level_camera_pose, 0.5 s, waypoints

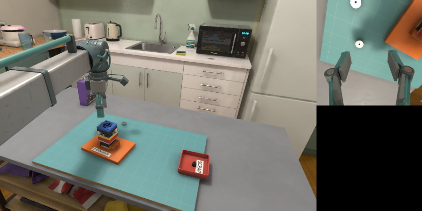R -204 378 661, 0 100 -1, 11 -1 -99, 63. Camera 1271, 2 47 88, 100 -4 0
R449595415500600499511499401063

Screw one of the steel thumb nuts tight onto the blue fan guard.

R446606421501600500529500404063
